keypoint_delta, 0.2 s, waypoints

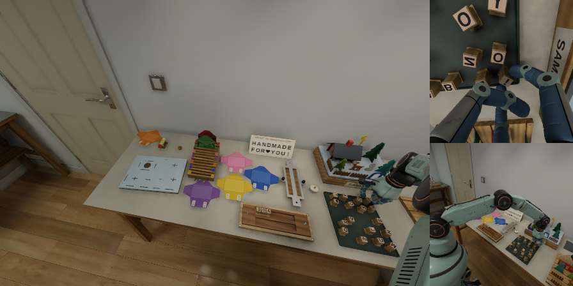R 687 697 343, 1 100 0, 73 -1 68, 33, tips 0 29 102, 20 12 147, -20 11 146. Base. Head 11 44. Camera 737, 0 70 71, 100 0 0

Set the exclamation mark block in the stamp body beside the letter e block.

R500499500504500502496501497i498498500m503499500 B500500500
